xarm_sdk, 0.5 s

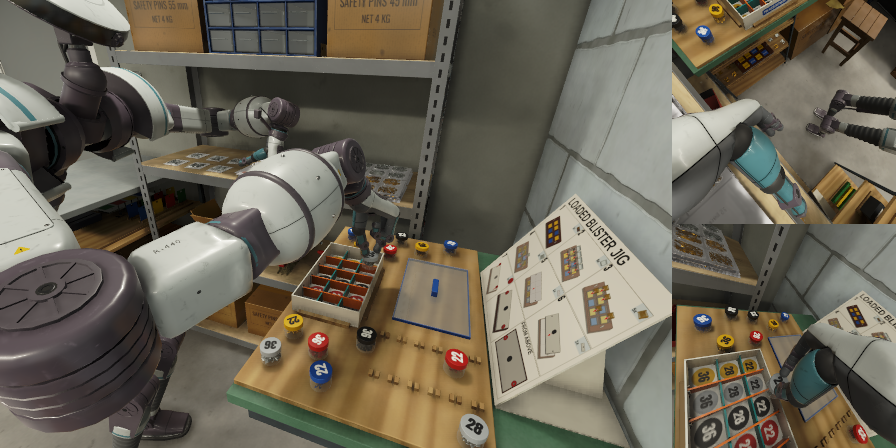R 755 -75 967, -2 4 -100, 91 42 0, 3, tips 21 42 153, 24 76 155, 9 55 79. L 383 348 984, -73 14 -67, -51 53 68, 119, tips 21 14 152, 30 -130 154, 6 -130 154. Base. Camera 645 -735 1352, 3 90 -44, 100 -2 4
right.set_servo_cartesian([755.2, -74.6, 966.8, -179.8, -2.3, 114.9])
right.set_gripper_position(22)
right.move_thumb(21.5, 41.6, 153.2)
right.move_index(24.0, 75.6, 154.8)
right.move_middle(8.9, 54.7, 79.0)
left.set_servo_cartesian([383.2, 348.0, 983.9, 134.6, -18.5, -118.4])
left.set_gripper_position(850)
left.move_thumb(21.4, 13.5, 151.9)
left.move_index(29.9, -129.6, 153.6)
left.move_middle(5.8, -130.1, 154.5)
base.move(0.0, 0.0, 0.0)

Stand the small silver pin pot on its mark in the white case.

right.set_servo_cartesian([756.5, -39.6, 955.3, -180.0, -2.4, 114.9])
right.set_gripper_position(0)
right.move_thumb(22.2, 51.9, 150.3)
right.move_index(25.5, 65.3, 151.8)
right.move_middle(8.9, 54.7, 78.9)
left.set_servo_cartesian([382.6, 347.9, 984.1, 134.6, -18.5, -118.3])
base.move(0.0, -0.1, 0.0)
